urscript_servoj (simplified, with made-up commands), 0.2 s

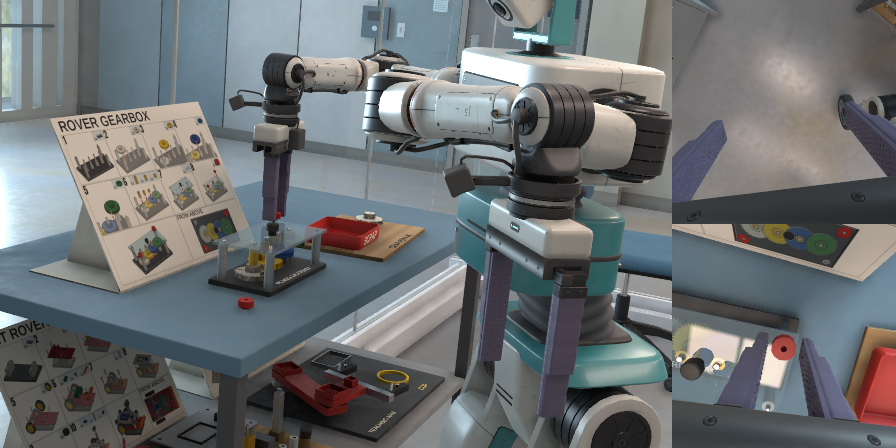R joints 85 80 -82 117 -90 93 -107, 374 -377 945, 0 0 -100, -58 -82 0, 35. L joints 94 -7 83 109 83 96 77, 314 517 994, 0 0 -100, 0 -100 0, 128. Torso joints 369. Base. Camera 756 1340 1351, -27 -93 -23, -96 26 8
right: servoj([1.4750, 1.3940, -1.4296, 2.0505, -1.5676, 1.6214, -1.8695])
right: rq_move(186)
left: servoj([1.6437, -0.1277, 1.4420, 1.9068, 1.4567, 1.6769, 1.3517])
left: rq_move(0)
set_torso([0.369])
set_base([0.000, 0.000, 0.0000])

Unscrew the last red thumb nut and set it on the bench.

right: servoj([1.4548, 1.3926, -1.4075, 2.0487, -1.5686, 1.6266, -1.3765])
